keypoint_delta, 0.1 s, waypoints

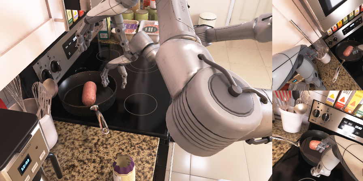R -102 640 846, -7 97 -25, -96 0 26, 66, tips 12 10 134, 25 92 135, 7 92 135, -11 92 131. L -85 308 586, 0 100 0, 98 0 -21, 104, tips 9 10 133, 25 -112 135, 7 -113 135, -11 -113 131. Camera 756, 0 62 78, 100 0 0

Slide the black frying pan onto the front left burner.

R502557499485501505517501496t502508500i500490500m500490500r500490500 L500500500
